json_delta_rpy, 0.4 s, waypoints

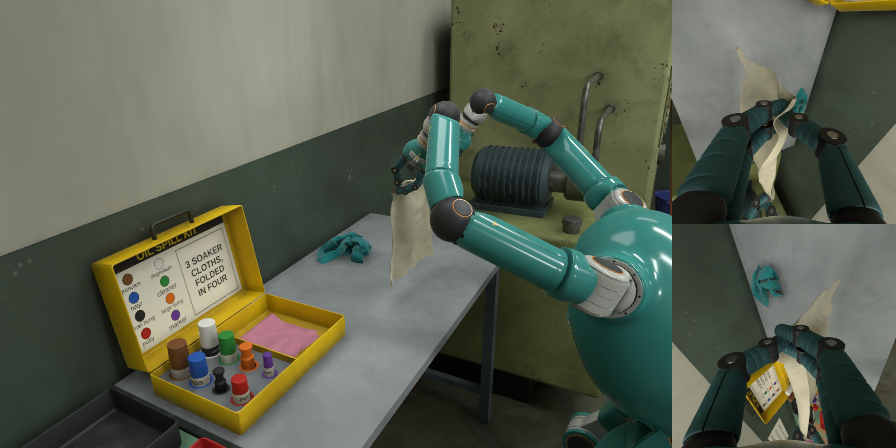R 582 -126 1207, 56 8 -82, -82 15 -55, 0, tips 0 -2 143, 12 -2 144, -12 4 147. L 584 104 1211, 54 -8 -84, 84 11 53, 0, tips 0 3 146, 12 -2 146, -12 -3 147. Base. Camera 0 1317 1643, 51 -78 -37, -85 -53 -6

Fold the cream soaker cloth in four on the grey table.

{"right": {"position": {"x": 0.0, "y": 0.0, "z": 0.1}, "thumb": {"thumb_x": 0.0, "thumb_y": 26.4, "thumb_z": -18.9}, "index": {"index_x": 0.0, "index_y": -18.1, "index_z": -11.1}, "middle": {"middle_x": 0.0, "middle_y": -27.1, "middle_z": -16.2}}, "left": {"position": {"x": 0.0, "y": 0.1, "z": 0.0}, "thumb": {"thumb_x": 0.0, "thumb_y": -32.1, "thumb_z": -23.6}, "index": {"index_x": 0.0, "index_y": 25.9, "index_z": -16.1}, "middle": {"middle_x": 0.0, "middle_y": 26.3, "middle_z": -16.2}}}
